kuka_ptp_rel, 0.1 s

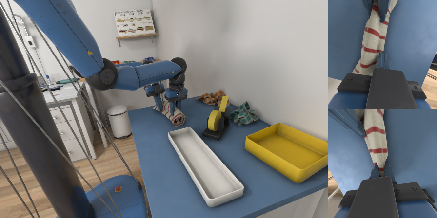R joints -26 16 73 9 -91 -71, 470 10 39, -9 13 -99, 99 12 -7, 16. L joints -2 -6 95 24 -83 -77, 419 112 29, 9 -41 -91, -98 -21 -1, 0. Torso joints 753. Base. Camera 275 -688 397, 18 89 -42, 97 -24 -10

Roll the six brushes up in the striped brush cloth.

R: GRIP(8.4)
L: PTP_REL {A1 0.05, A2 0.09, A3 -0.17, A4 0.12, A5 -0.23, A6 0.04}
